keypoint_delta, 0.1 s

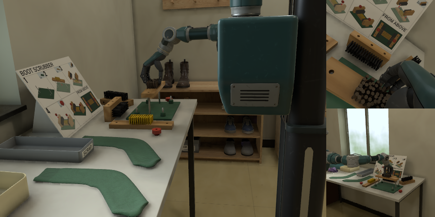R -57 274 1405, 6 99 -12, -99 8 15, 40, tips 16 19 124, 20 74 125, 3 74 125, -12 74 122, -27 72 109. Base. Camera 1176, -1 27 96, 100 5 0

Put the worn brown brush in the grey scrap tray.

R500483501485500502514498497t501533490i500482495m500489497r500495499l500499500 B500500500
